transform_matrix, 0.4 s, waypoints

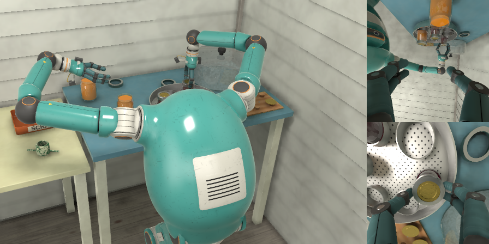R 555 -233 86, 1 4 -100, 96 -28 -1, 55, tips 0 -36 145, 12 37 147, -12 35 146. L 462 212 249, -10 -93 -35, 99 -10 0, 77, tips 0 47 146, 12 -46 146, -12 -47 146. Base. Camera -1089 575 1058, 75 -36 -55, -40 -91 5
right matrix: 0.284 0.959 0.005 0.555 0.958 -0.284 0.039 -0.233 0.039 -0.006 -0.999 0.086; gripper: 0.055; thumb: 0.000 -0.036 0.145; index: 0.012 0.037 0.147; middle: -0.012 0.035 0.146
left matrix: 0.031 0.995 -0.098 0.462 0.347 -0.103 -0.932 0.212 -0.937 -0.005 -0.349 0.249; gripper: 0.077; thumb: 0.000 0.047 0.146; index: 0.012 -0.046 0.146; middle: -0.012 -0.047 0.146
base: 0.000 0.000 0.000

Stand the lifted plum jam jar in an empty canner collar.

right matrix: 0.284 0.959 0.003 0.554 0.958 -0.284 0.038 -0.235 0.037 -0.008 -0.999 0.104; gripper: 0.064; thumb: 0.000 -0.041 0.145; index: 0.012 0.043 0.147; middle: -0.012 0.041 0.146
left thumb: 0.000 0.048 0.146; index: 0.012 -0.047 0.146
